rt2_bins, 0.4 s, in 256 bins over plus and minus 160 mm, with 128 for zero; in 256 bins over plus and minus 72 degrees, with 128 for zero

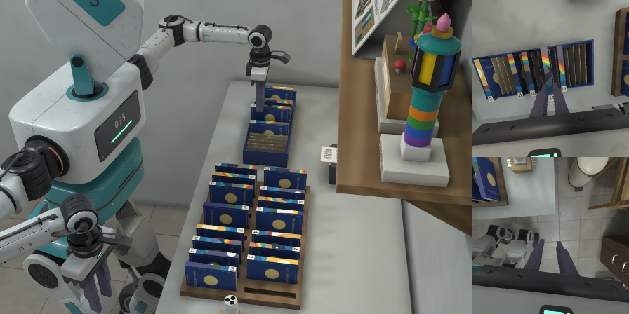R 270 -350 181, 0 0 -100, 0 -100 0, 32. L 324 563 137, 1 1 -100, 21 -98 0, 14. Base. Camera 841 -971 1191, -29 73 -62, 93 36 -1

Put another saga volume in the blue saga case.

0 128 128 128 128 128 128 191 129 129 107 128 128 128 255 128 128 128
